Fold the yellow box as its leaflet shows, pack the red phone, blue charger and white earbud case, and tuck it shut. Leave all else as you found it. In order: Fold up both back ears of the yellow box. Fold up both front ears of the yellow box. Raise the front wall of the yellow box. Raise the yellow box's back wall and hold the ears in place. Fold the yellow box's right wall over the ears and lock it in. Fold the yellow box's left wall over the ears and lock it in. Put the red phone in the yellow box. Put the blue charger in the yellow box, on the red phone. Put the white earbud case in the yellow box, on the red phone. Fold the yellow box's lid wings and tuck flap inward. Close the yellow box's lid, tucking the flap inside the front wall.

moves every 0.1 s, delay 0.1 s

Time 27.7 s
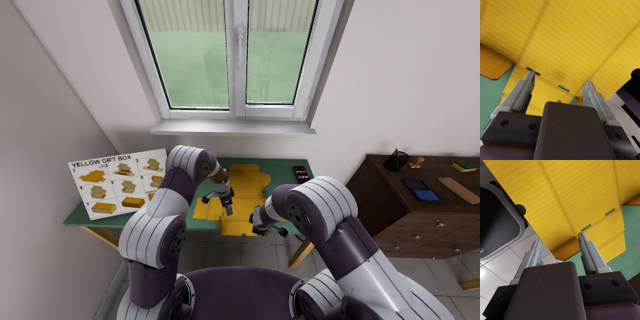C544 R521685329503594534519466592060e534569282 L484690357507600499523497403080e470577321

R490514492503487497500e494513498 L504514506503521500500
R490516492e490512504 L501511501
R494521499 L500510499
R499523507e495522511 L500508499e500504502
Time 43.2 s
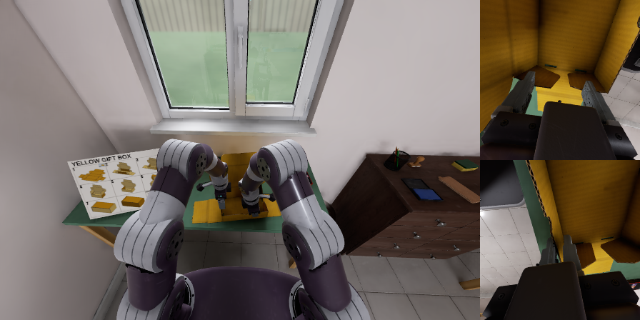C544 R518683344517599502492500600036e522565313 L478678360499600504507504400080e467566316

R500500501
R500497501500501501500
R499483502499498509500
R498471507498496517500 L500511497496501499487
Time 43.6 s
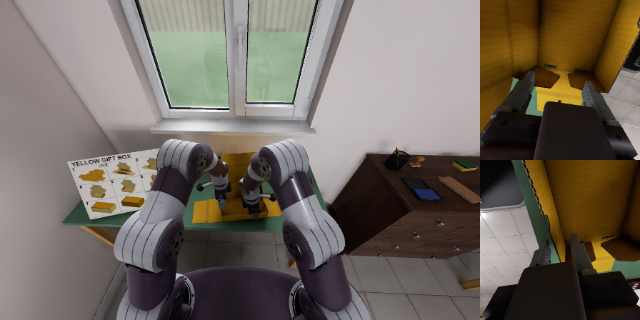C544 R518680345512599501492500600036e525563312 L478678360499600504507504400080e467567316

R504478526499497513500 L502510495
R510496542 L503510494
R513518536 L502508496
R514533520
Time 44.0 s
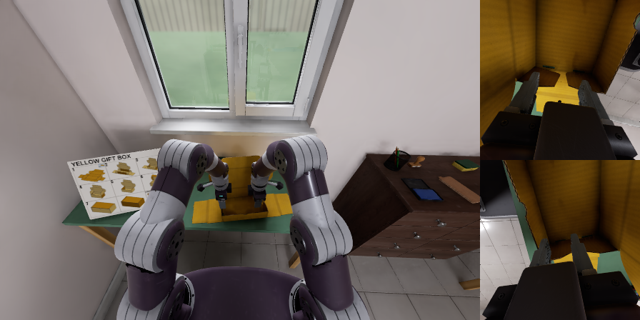C544 R521678357500600499489501599036e532565317 L479678358499600502506502400067e468567315

R517524509
R517504503
R512482501
R508469500500501500500
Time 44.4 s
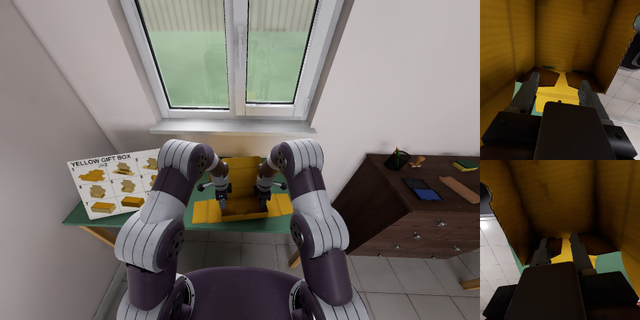C544 R527681360500600500489500599036e535567319 L479678358499600502506502400067e468567315

R518476499500510500500
R531489500500521500464
R537496501500529500500
R537498501499534500500
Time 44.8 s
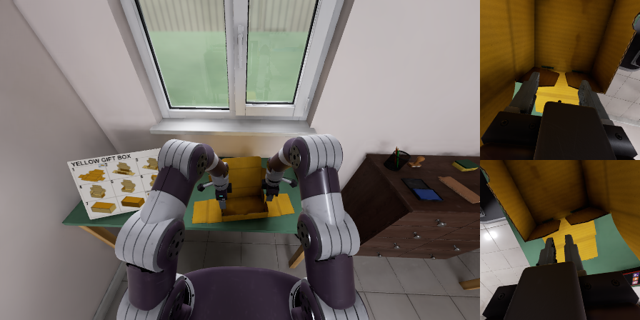C544 R539674360499600500517500599000e543563316 L479678358499600502506502400067e468567315

R537501502499536500500
R537505504500536499500
R535511505500536499500
R533516506500536499500
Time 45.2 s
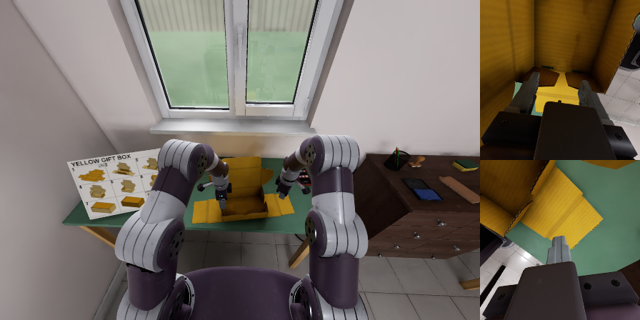C544 R555676362499600500566501575000e552565318 L479678358499600502506502400067e467567315

R531519507500536499500
R530521508500536500500
R529522508500536500500
R526522507500533499500
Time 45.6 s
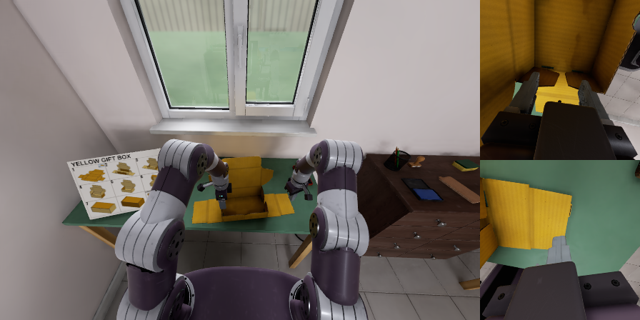C544 R568685365499600500596501529000e560573323 L479678358499600502506502400067e467567315

R516524505500520499500
R505525502501507499500
R499518500
R499509500
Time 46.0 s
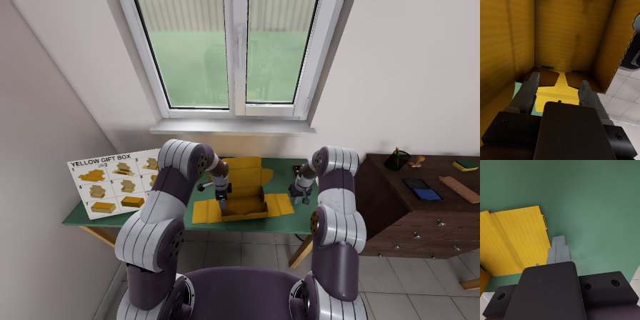C544 R573695367500600500599500510000e563581327 L479678358499600502506502400067e467567315

R499505500
R499505500
hold
hold
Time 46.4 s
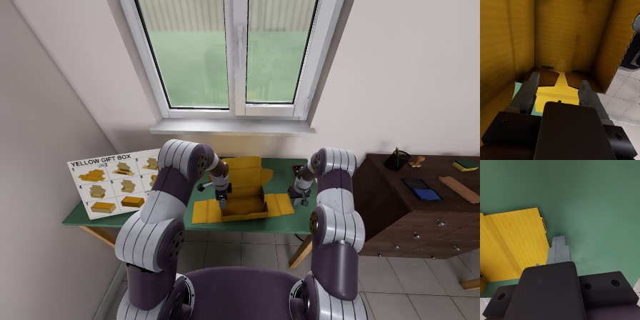C544 R573697367500600500599500511000e564582328 L479678358499600501506502400067e468567316

R498501500
R497500501
R493500501
R490498500
R492493499
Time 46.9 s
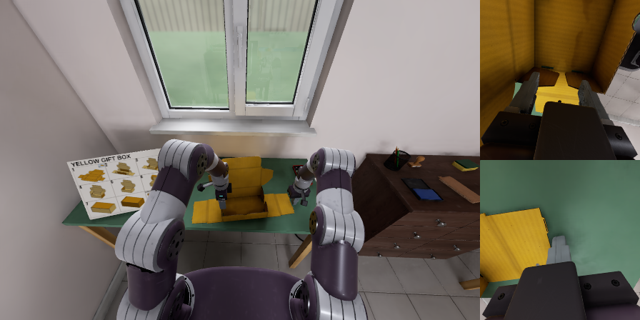C544 R571696367500600500599500511000e562582328 L479678358499600501506501400067e467567315

R496487499
R494481499
R491477499
R487478498
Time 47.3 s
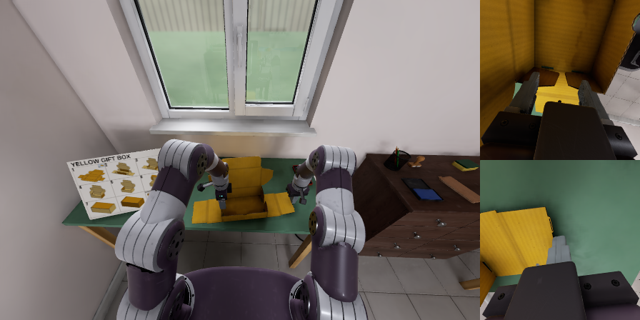C544 R569690367500600500599499511000e560576325 L478678358499600501506501400067e467567315

R484481498
R483483498
R486487498
R502497500
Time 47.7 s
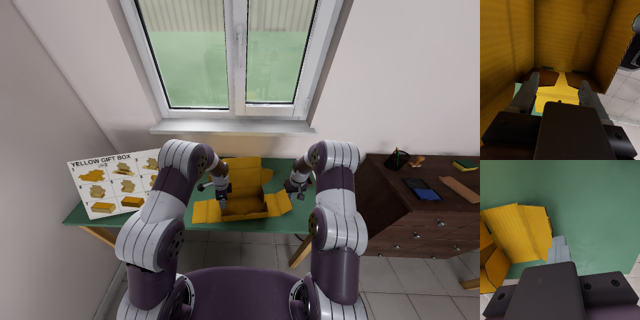C544 R564682366501600500599499511000e556571322 L479678358499600501506502400067e467567315

R519507502
R524518502
R520526502
R510527501
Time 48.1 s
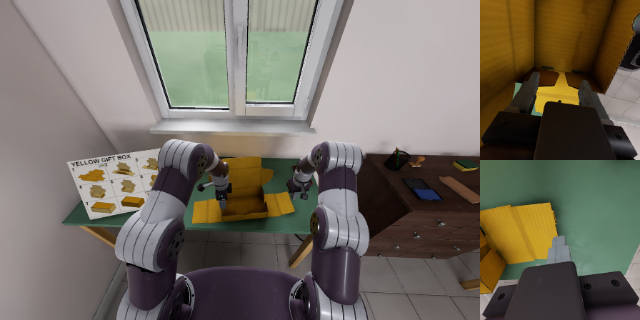C544 R571687367500600500599500511000e562577325 L479678358499600501506502400067e467567315

R501524500
R494515500
R490504498502500500500
R490490498504500500500
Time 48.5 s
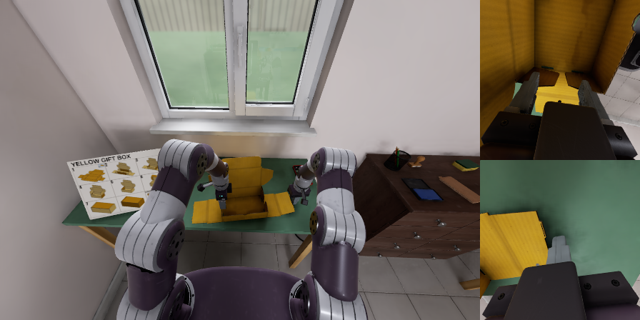C544 R571696367500600500599500511000e562581327 L479678358499600501506501400067e467567315

R491479499505500500514
R490473500505500501510
R487471498504500501514e493474487
R482468498504499501500e489472485 Le499506503
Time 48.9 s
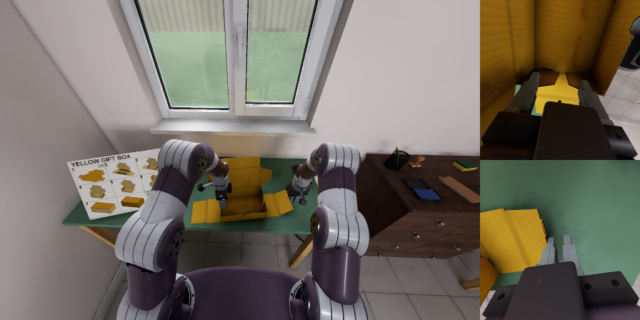C544 R567687367499600508599500511014e559571322 L479678358499600501506501400067e467567316

R476467497504500501512e485473483
R470469496503500500500e482477482
R466474496502500500512e480481484
R466480496502500501500e482486487
